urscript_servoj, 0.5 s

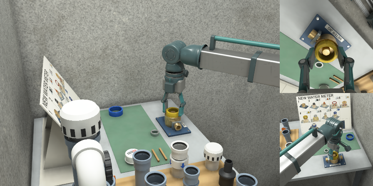R joints 49 91 135 139 0 -91 87, 534 -551 66, -1 0 -100, -69 72 0, 51. Torso joints 592. Camera 924 369 594, -25 -87 -42, -96 28 -1
servoj([0.8482, 1.5901, 0.135, 0.139, -0.0057, -1.5937, 1.5259])
rq_move(120)
set_torso([0.592])

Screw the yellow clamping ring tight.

servoj([0.8504, 1.5887, 0.136, 0.140, 0.0011, -1.5953, 2.7295])
rq_move(133)
